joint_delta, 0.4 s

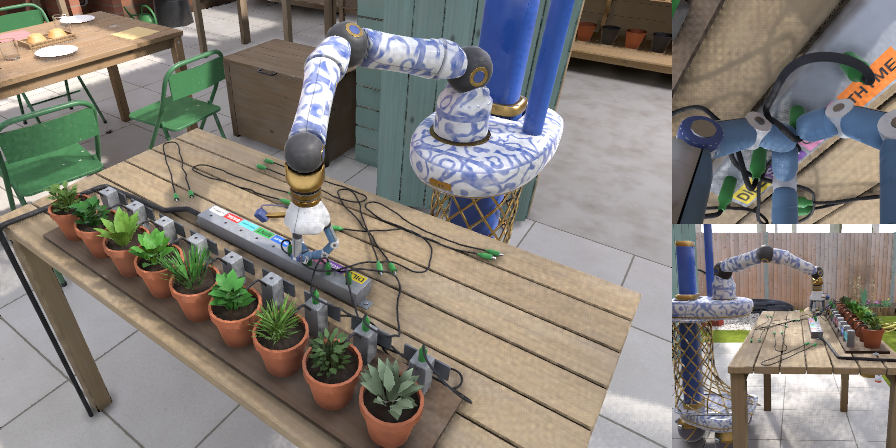R joints 39 71 61 77 117 -68 19, 619 -63 59, 1 -1 -100, -99 -16 -1, 4, tips 0 1 131, 15 9 131, -10 7 130. Torso joints 560. Base. Camera 1229 481 736, -64 -50 -58, -60 80 -1

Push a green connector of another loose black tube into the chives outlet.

R503501499505501504500509t500485502i501500500m493503501 T499 B500500500
